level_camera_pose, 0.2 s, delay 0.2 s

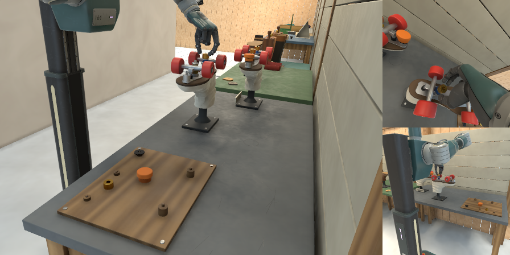R 60 158 1079, 1 100 1, 84 0 -54, 31, tips 15 23 125, 24 69 125, 6 70 125, -10 41 64, -22 40 57. Base. Camera 1199, 2 40 92, 100 -5 0
R515540520501600501584500446031t500500500i500500500m500500500r500500500l500500500 B500500500

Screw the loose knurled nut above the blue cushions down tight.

R515539519500600501597500526032t500499499i500501500m500499500r500500501l500500502
